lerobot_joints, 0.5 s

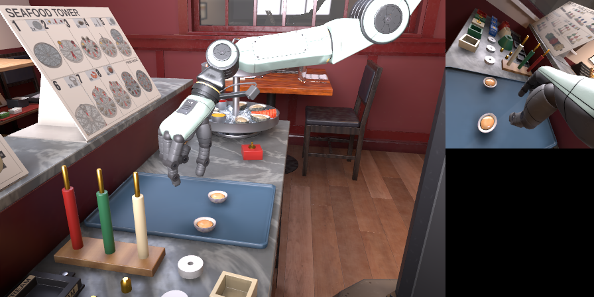R joints 29 26 56 32 -57 -57, 677 -204 79, 3 1 -100, 96 29 3, 30, tips 19 22 149, 20 90 150, 8 53 89, -13 48 80. Torso joints 842. Base. Camera 959 430 404, -47 -81 -36, -86 50 0
{"j1.pos": 28.5, "j2.pos": 26.0, "j3.pos": 56.2, "j4.pos": 32.1, "j5.pos": -57.1, "j6.pos": -57.1, "grip.pos": 26, "thumb_x.pos": 19.1, "thumb_y.pos": 22.3, "thumb_z.pos": 148.7, "index_x.pos": 19.9, "index_y.pos": 89.9, "index_z.pos": 149.9, "middle_x.pos": 8.1, "middle_y.pos": 52.6, "middle_z.pos": 89.4, "ring_x.pos": -13.4, "ring_y.pos": 48.3, "ring_z.pos": 79.8, "t1.pos": 842.3, "forward.pos": 0.0, "left.pos": 0.0, "turn_left.pos": 0.0}

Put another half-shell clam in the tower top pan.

{"j1.pos": 28.9, "j2.pos": 23.4, "j3.pos": 59.0, "j4.pos": 32.2, "j5.pos": -57.5, "j6.pos": -57.2, "grip.pos": 26, "thumb_x.pos": 19.2, "thumb_y.pos": 22.0, "thumb_z.pos": 148.7, "index_x.pos": 19.9, "index_y.pos": 89.3, "index_z.pos": 149.5, "middle_x.pos": 8.1, "middle_y.pos": 52.7, "middle_z.pos": 88.9, "ring_x.pos": -13.7, "ring_y.pos": 49.1, "ring_z.pos": 79.0, "t1.pos": 842.2, "forward.pos": 0.1, "left.pos": 0.0, "turn_left.pos": 0.0}
